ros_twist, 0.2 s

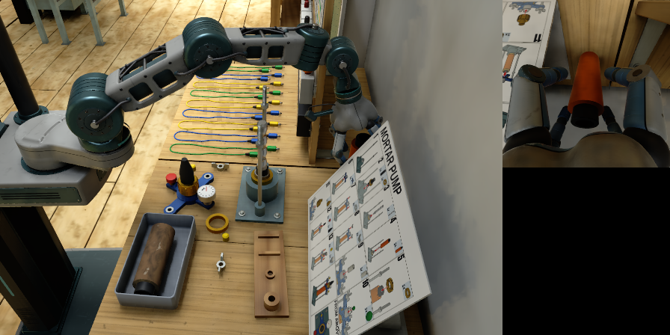R 816 4 124, 30 -9 -95, 75 64 17, 91, tips 0 -55 157, 55 0 157, 0 55 157, -55 0 157. Base. Camera 542 -793 794, 0 74 -67, 100 -1 -1

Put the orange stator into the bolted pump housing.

twist: {linear: {x: 0.000, y: 0.000, z: 0.000}, angular: {x: 0.00, y: 0.00, z: 0.00}}
gripper: {position: 0.082}
thumb: {thumb_x: 0.000, thumb_y: 0.022, thumb_z: 0.000}
index: {index_x: -0.027, index_y: 0.000, index_z: 0.000}
middle: {middle_x: 0.000, middle_y: -0.025, middle_z: 0.000}
ring: {ring_x: 0.025, ring_y: 0.000, ring_z: 0.000}
cmd_vel: {linear: {x: 0.000, y: 0.000}, angular: {z: 0.00}}
